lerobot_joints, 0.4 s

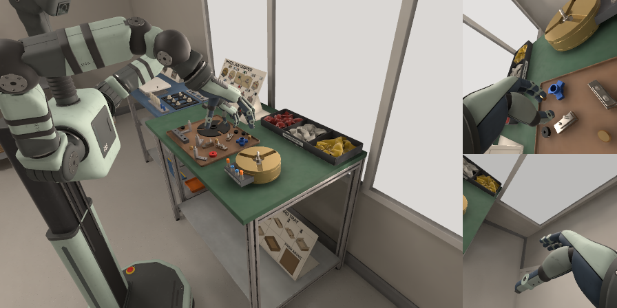R joints 168 24 26 92 45 -36 -29, 525 -248 458, 0 0 -100, 100 0 0, 81, tips 13 -10 103, 18 89 104, 3 89 105, -11 90 102. L joints 118 32 -27 74 -44 -14 -40, 545 445 98, 0 -1 -100, -92 40 0, 28, tips 12 -19 104, 20 -59 105, 5 -59 106, -8 -34 55. Torso joints 797. Base. Camera 515 -851 762, 1 84 -54, 100 -6 -7
{"right_j1.pos": 168.3, "right_j2.pos": 24.1, "right_j3.pos": 26.0, "right_j4.pos": 91.9, "right_j5.pos": 44.7, "right_j6.pos": -35.6, "right_j7.pos": -29.1, "right_grip.pos": 100, "right_thumb_x.pos": 12.5, "right_thumb_y.pos": -10.3, "right_thumb_z.pos": 103.3, "right_index_x.pos": 17.8, "right_index_y.pos": 89.0, "right_index_z.pos": 104.3, "right_middle_x.pos": 3.3, "right_middle_y.pos": 89.5, "right_middle_z.pos": 105.3, "right_ring_x.pos": -10.5, "right_ring_y.pos": 89.9, "right_ring_z.pos": 102.2, "left_j1.pos": 118.4, "left_j2.pos": 31.8, "left_j3.pos": -27.3, "left_j4.pos": 74.2, "left_j5.pos": -44.2, "left_j6.pos": -13.7, "left_j7.pos": -40.4, "left_grip.pos": 35, "left_thumb_x.pos": 12.4, "left_thumb_y.pos": -18.9, "left_thumb_z.pos": 104.5, "left_index_x.pos": 19.9, "left_index_y.pos": -59.4, "left_index_z.pos": 105.4, "left_middle_x.pos": 5.3, "left_middle_y.pos": -59.4, "left_middle_z.pos": 105.8, "left_ring_x.pos": -8.2, "left_ring_y.pos": -34.0, "left_ring_z.pos": 55.2, "t1.pos": 797.0, "forward.pos": 0.0, "left.pos": 0.0, "turn_left.pos": 0.0}

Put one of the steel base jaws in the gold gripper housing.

{"right_j1.pos": 168.3, "right_j2.pos": 24.1, "right_j3.pos": 26.0, "right_j4.pos": 91.9, "right_j5.pos": 44.7, "right_j6.pos": -35.6, "right_j7.pos": -29.1, "right_grip.pos": 100, "right_thumb_x.pos": 12.5, "right_thumb_y.pos": -10.2, "right_thumb_z.pos": 103.3, "right_index_x.pos": 17.8, "right_index_y.pos": 89.0, "right_index_z.pos": 104.3, "right_middle_x.pos": 3.3, "right_middle_y.pos": 89.5, "right_middle_z.pos": 105.3, "right_ring_x.pos": -10.6, "right_ring_y.pos": 89.9, "right_ring_z.pos": 102.2, "left_j1.pos": 110.5, "left_j2.pos": 37.5, "left_j3.pos": -24.1, "left_j4.pos": 64.8, "left_j5.pos": -47.3, "left_j6.pos": -16.7, "left_j7.pos": -42.4, "left_grip.pos": 35, "left_thumb_x.pos": 12.6, "left_thumb_y.pos": -19.0, "left_thumb_z.pos": 104.5, "left_index_x.pos": 19.9, "left_index_y.pos": -59.4, "left_index_z.pos": 105.3, "left_middle_x.pos": 5.3, "left_middle_y.pos": -60.2, "left_middle_z.pos": 105.6, "left_ring_x.pos": -8.2, "left_ring_y.pos": -34.3, "left_ring_z.pos": 54.8, "t1.pos": 797.0, "forward.pos": -0.1, "left.pos": -0.1, "turn_left.pos": 0.0}
